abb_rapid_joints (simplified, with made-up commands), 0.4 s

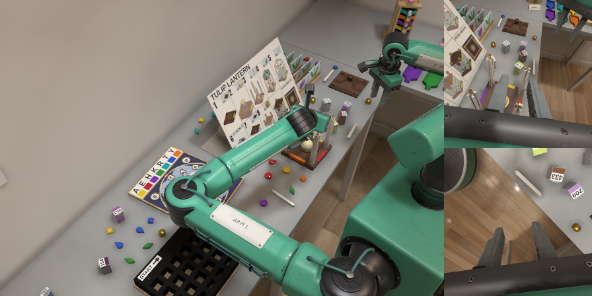R joints 107 93 -99 119 -87 98 -39, 408 -508 182, -1 0 -100, 91 -42 -1, 40. L joints 87 11 -86 110 -124 42 37, 476 -236 247, 22 -83 -50, -97 -25 -1, 27. Torso joints 587. Base. Camera -34 690 1176, 49 -48 -73, -71 -70 -1
T_ROB_R: MoveAbsJ [107.1,93.4,-99.0,119.0,-86.7,97.6,-39.0], v10, fine, tool0;
T_ROB_R: g_MoveTo 40.1;
T_ROB_L: MoveAbsJ [86.7,10.9,-85.9,110.3,-124.1,41.8,37.2], v10, fine, tool0;
T_ROB_L: g_MoveTo 27.1;
Set_torso [586.6];
Set_base [0.0,0.0,0.0];

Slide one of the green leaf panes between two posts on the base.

T_ROB_R: MoveAbsJ [107.1,93.3,-99.0,119.0,-86.7,97.5,-39.0], v200, fine, tool0;
T_ROB_L: MoveAbsJ [86.7,10.9,-85.9,110.3,-124.0,41.7,37.1], v100, fine, tool0;
Set_base [-8.7,-103.0,8.7];
